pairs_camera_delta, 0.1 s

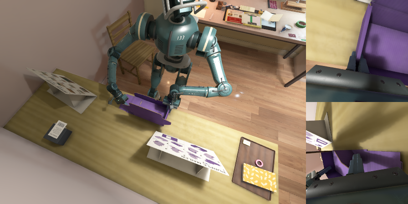R -189 54 1075, 53 77 35, -70 16 70, 0. L 120 67 1045, -10 69 71, -93 -32 19, 9. Base. Camera 1007, -2 -45 -89

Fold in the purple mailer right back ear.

R: position x=+27 y=-9 z=+2 rotation rx=-3.4 ry=-4.0 rz=+5.5 | L: position x=+0 y=+2 z=+5 rotation rx=+0.5 ry=-0.3 rz=-0.3 grip=-9
